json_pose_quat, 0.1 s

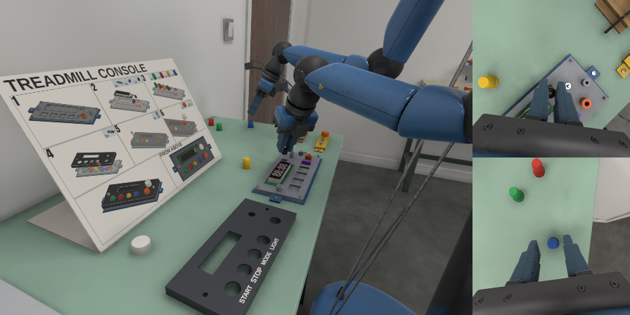R 580 -274 69, 41 12 -90, 27 -96 -1, 38. L 383 -11 53, 27 -34 -90, -79 -61 0, 14. Base. Camera 223 675 328, 37 -83 -41, -91 -41 2
{"right": {"position": [0.580, -0.274, 0.069], "rotation": [0.033, -0.967, -0.133, -0.216], "gripper": 0.038}, "left": {"position": [0.383, -0.011, 0.053], "rotation": [0.097, 0.876, -0.428, 0.201], "gripper": 0.014}, "base": [0.000, 0.000, 0.000]}

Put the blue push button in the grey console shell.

{"right": {"position": [0.581, -0.277, 0.051], "rotation": [0.029, -0.967, -0.126, -0.218]}, "left": {"position": [0.383, -0.012, 0.037], "rotation": [0.097, 0.874, -0.431, 0.200], "gripper": 0.009}}
